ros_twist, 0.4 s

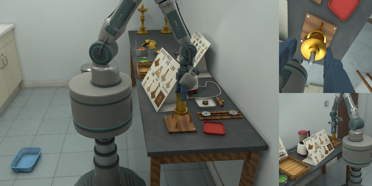R 410 -195 183, -6 -9 -99, 1 -100 9, 70. Base. Camera -17 -1344 825, 15 88 -45, 98 -17 -1

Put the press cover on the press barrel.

twist: {linear: {x: 0.034, y: -0.001, z: -0.004}, angular: {x: 0.02, y: -0.01, z: 1.09}}
gripper: {position: 0.070}
cmd_vel: {linear: {x: 0.000, y: 0.000}, angular: {z: 0.000}}
